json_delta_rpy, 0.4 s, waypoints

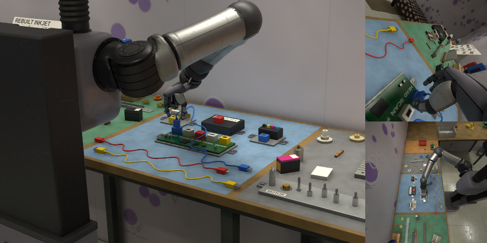R 457 41 79, 7 1 -100, -1 100 1, 23, tips 12 15 104, 13 64 105, 5 36 66, -8 34 55. Base. Camera -834 -946 611, 76 57 -32, 59 -81 -3

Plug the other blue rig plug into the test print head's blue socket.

{"arm": {"position": {"x": -22.9, "y": -65.3, "z": 10.6}, "rotation": {"roll": -8.3, "pitch": 12.6, "yaw": 22.5}, "grip": 0.29, "thumb": {"thumb_x": 0.1, "thumb_y": -0.3, "thumb_z": 0.0}, "index": {"index_x": 0.0, "index_y": -0.5, "index_z": 0.0}, "middle": {"middle_x": -0.1, "middle_y": 0.1, "middle_z": -2.3}, "ring": {"ring_x": 0.0, "ring_y": 0.7, "ring_z": -0.1}}, "base": {"forward": -0.1, "left": 0.2, "turn_left": 0.0}}
